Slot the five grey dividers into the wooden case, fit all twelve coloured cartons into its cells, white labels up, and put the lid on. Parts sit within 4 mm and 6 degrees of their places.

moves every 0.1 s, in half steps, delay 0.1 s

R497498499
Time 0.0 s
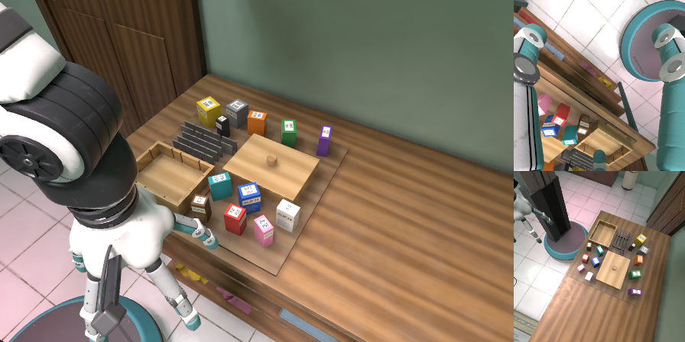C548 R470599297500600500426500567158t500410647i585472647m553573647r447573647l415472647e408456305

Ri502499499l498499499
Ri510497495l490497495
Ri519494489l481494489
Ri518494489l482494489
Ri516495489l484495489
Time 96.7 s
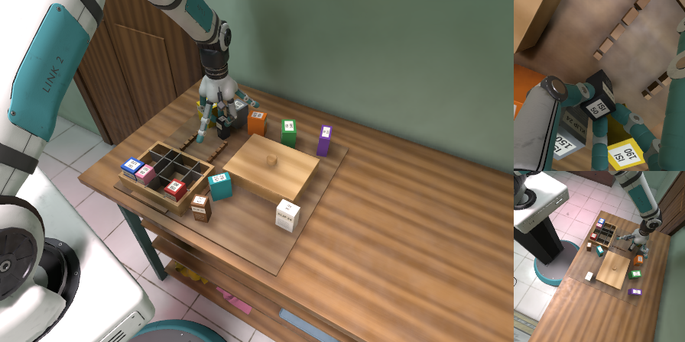C548 R478650439500600500428500570026t500479647i610464632m512518647r489517647l391465633e457523362

R499494498i495502504m497494497r505491496l504501504
R499478498i493502506l506502505
R497460495502498499500i493502505m497494497l506502504
R488438486i494502505r503491496l505502504
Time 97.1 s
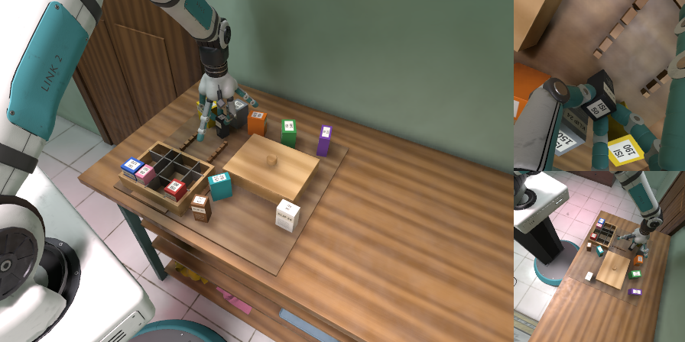C548 R478646439500600501428500569025t500480647i604466637m512517646r490517647l397466637e456520360

R477426472500496500500
R453430452498490501500t500510495i495502503l505502503
R435444431498486501500i497501502l502500501
R422462419499482498500
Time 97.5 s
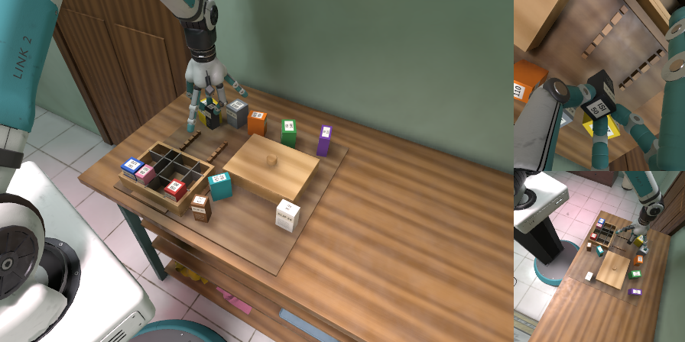C548 R468632429500600501423500564025t500480647i598468641m512517646r489517647l402468641e451506351

R419474417500480500500i497501502m498494497l503501501
R422486419498480501500i498501501
R430492427498482501500
R443496439498488501500i499500500l505502503
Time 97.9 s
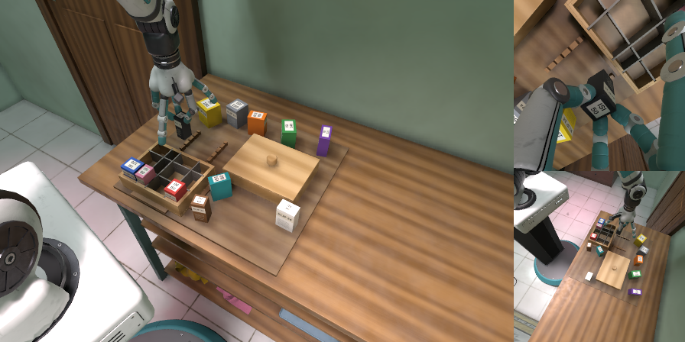C548 R451629413501600501415500552024t500480647i595469643m512517646r489516647l405469642e443494340

R458496456498494501500i498500501l506502503
R479498476
Ri497501502m499494498r503491496
hold
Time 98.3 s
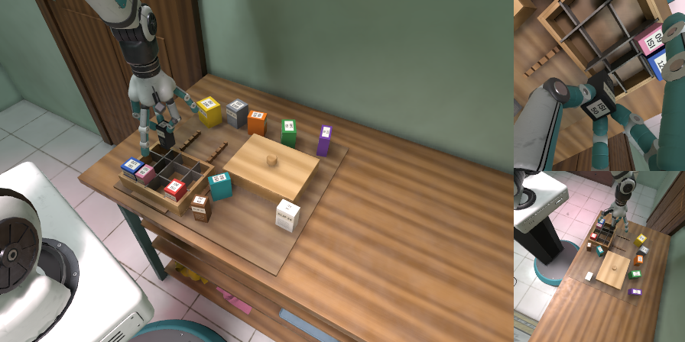C548 R446629407500600500413500550024t500480647i594469643m512517646r489516647l411471645e440492337

hold
R492520496505496482500i500500499
R485542496511494469500
R482540495509496474500
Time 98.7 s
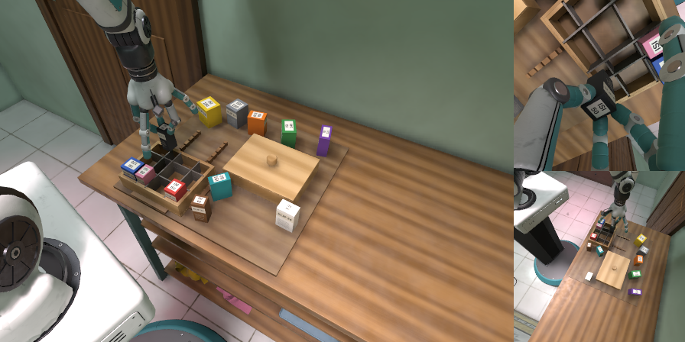C548 R445634407512599503413509548025t500480647i592470644m512517646r489517647l411471645e437493339

R491526497506498487500i497501501r502490495
R498516497
R499512496
R497506495499500498500
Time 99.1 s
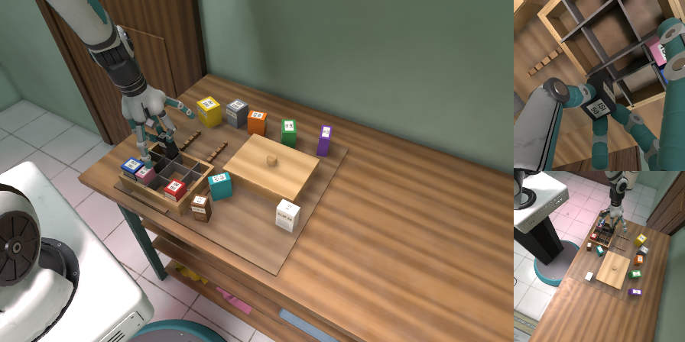C548 R444638407517598506413513548024t500480647i590471645m512517646r489516646l411471645e435495341

R495502496500500500500
R502502499498500508500
R510506501497500517500
R517510503496500519500
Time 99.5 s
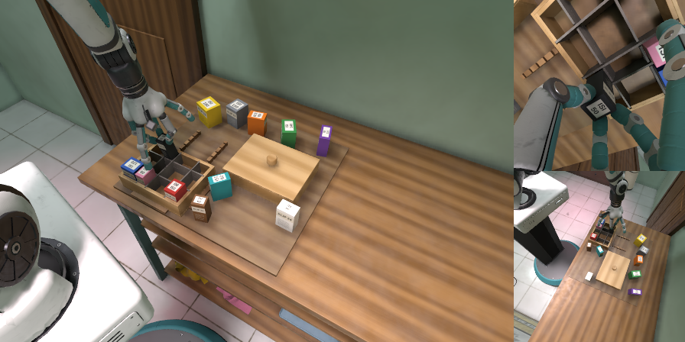C548 R444640407512599504412509548024t500480647i589471645m512517646r489516646l411471645e436496343

R516514502496500519500
R510520501
R503526498
R499526496500500500500
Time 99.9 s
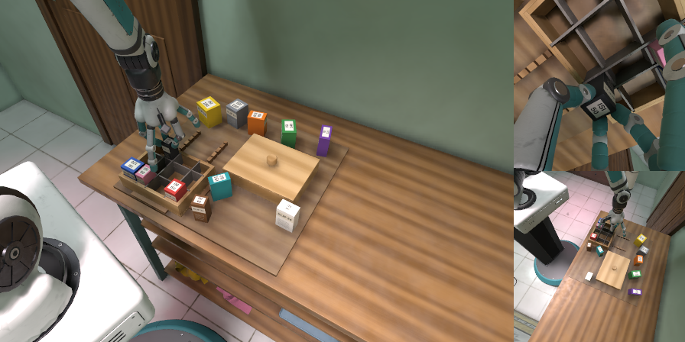C548 R446645407503600502412502547024t500480647i589471645m512517646r489516646l411471645e440499346

R501520497
R501512497
R501506497
hold
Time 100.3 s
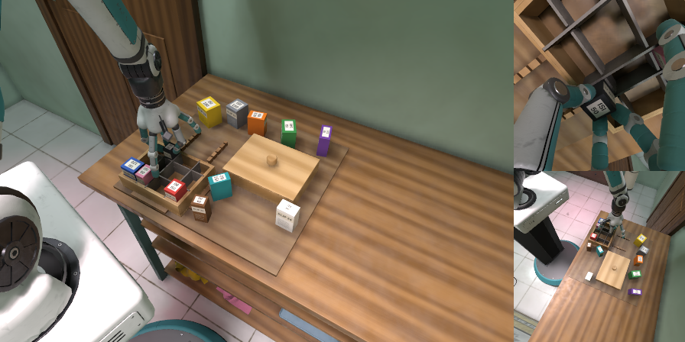C548 R446648407503600502412502547024t500480647i589471645m512517646r489516646l411471645e440501348

hold
hold
Rt500505498m500497499r501495498
R501500497t500501500m500499500r500499500
Rt500499500m500501500r500501500
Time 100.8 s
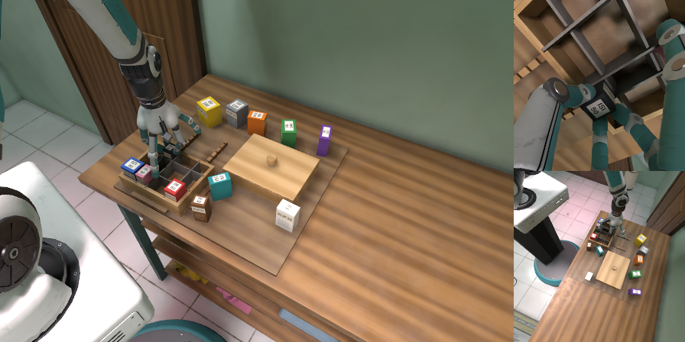C548 R446648407503600502412502547025t500479647i589471645m512517646r489517647l411471645e440501348

R502494499m501501500r499501500
R506476498t500499500m501501500
R516460502500498500500m502501500r499501500
R544464512498494501500t500495499i502500499m503504500r497504500l498499499
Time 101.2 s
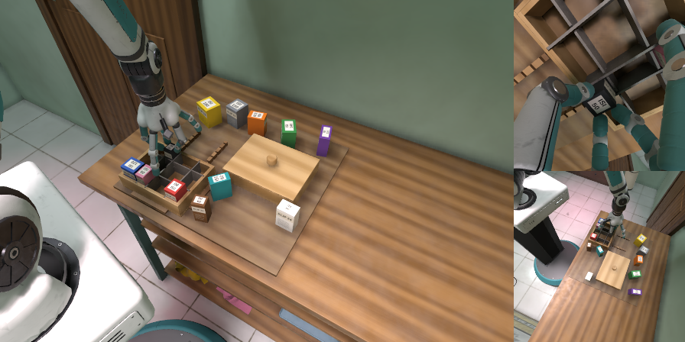C548 R447644408503600502412502547028t500477648i589471645m513519646r488518647l411471645e441499346

R575482520497490502500t500492499i511496494m505507500r494507500l488496493
R600494527497486502500t500490499i516495491m507509500r493509500l484495491
R615498532497482502500t500489500m508510500r492509500l484495490
R619498534495478503500t500491500i512496491m506508500r493508500l488496491
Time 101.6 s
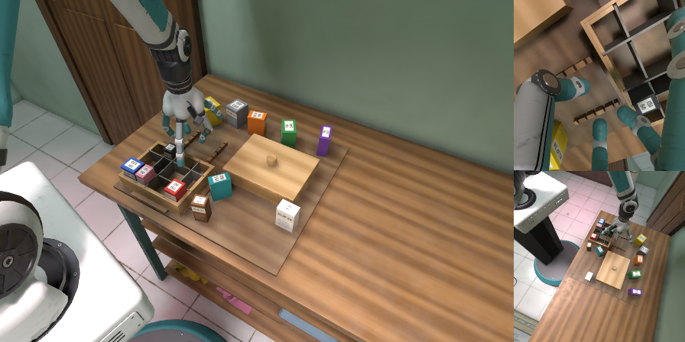C548 R467642414501600500407501537049t500467647i603467638m519527646r482526647l396467637e451503348

R619498531494476502500i509497492m503504500l492497493
R619498531494474502500l494498495
R619498534494474502500i505498496r499501500
R619498534496476501500l498499498
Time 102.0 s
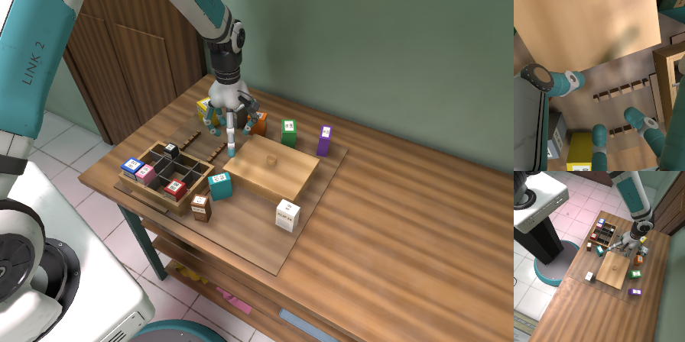C548 R494642421499600494402500519061t500461647i612464630m522531646r477531647l388464630e464513353

R618498532496478501500
R612498531496480501500
R603498528497484499500
R582498522499490498500
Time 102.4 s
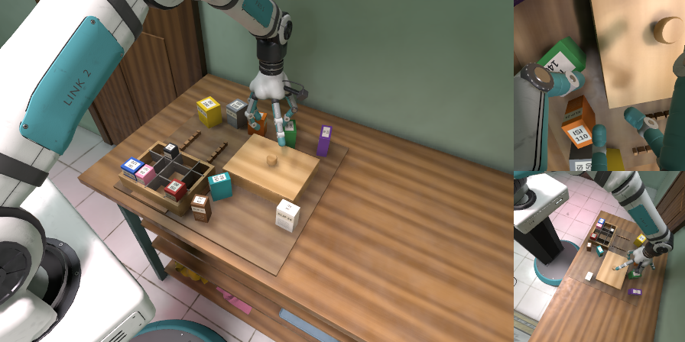C548 R518642429499600490400499504061t500461647i613463629m522531646r477531647l388463629e476529357

R560496515499494498500
R531496506
hold
R501498497
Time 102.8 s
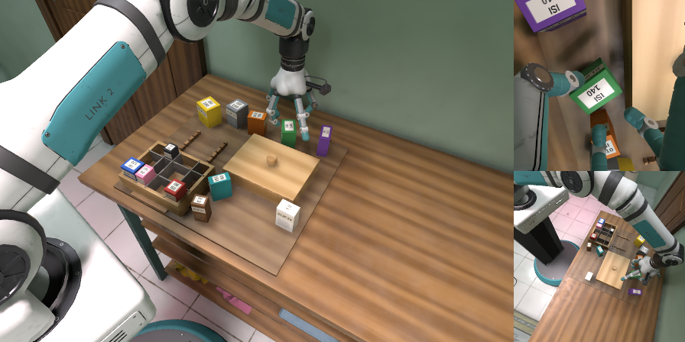C548 R526642431500599490400500501061t500461647i613463629m522531646r477531647l387463629e479535358

hold
R501500497t500502500m499499500r501498500
R499510498503498501500t500505500m497496500r503496500
R500520500
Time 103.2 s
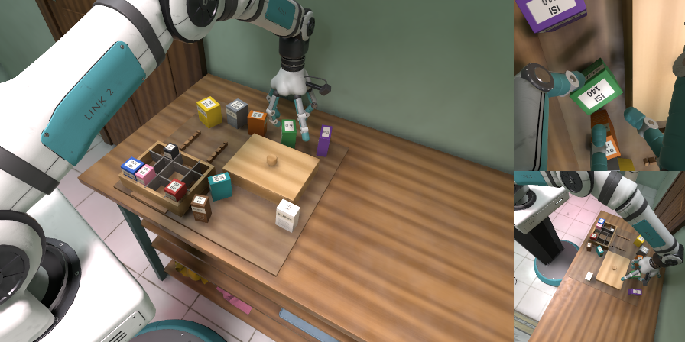C548 R526643431500600490400500501058t500463647i613463629m522530646r478530647l387463629e479536358

R502526499t500505500r503496500
R501528497t500505500m497496500r503496500
R499524496t500505500r503496500
R501514497t500505500m497496500r503496500
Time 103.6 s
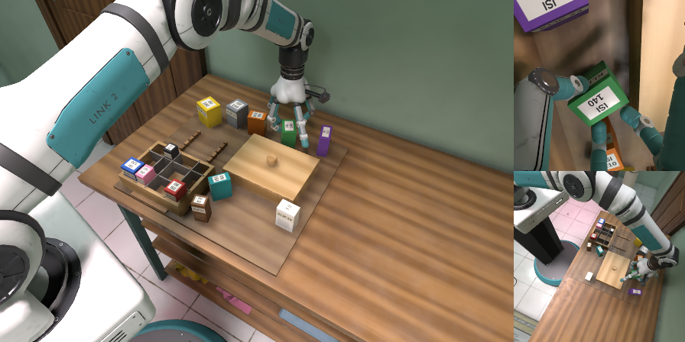C548 R526649431500600491400500500046t500470647i613463629m518526646r481525647l387463629e480539359

Rt500505500m497496500r503496500
Rt500501500m500499500r501499500
Rt500504498i499501501m499497499r502497498l502501502
Rt500507496i496502504m497495497r504494496l506502505
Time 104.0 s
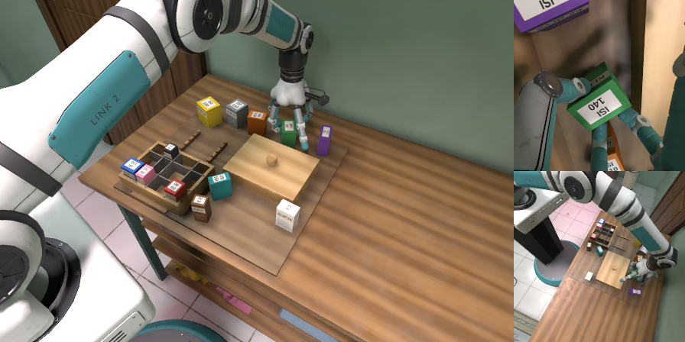C548 R526650431500600491400500500043t500471647i613463629m518525647r483524647l388463629e480540359

Rt500509496i493502506m496494497r504493497
R501494497i494502505r504493497l506502505
R501476497i494502505m497494498l506502505
R497454495i494502505l506502505
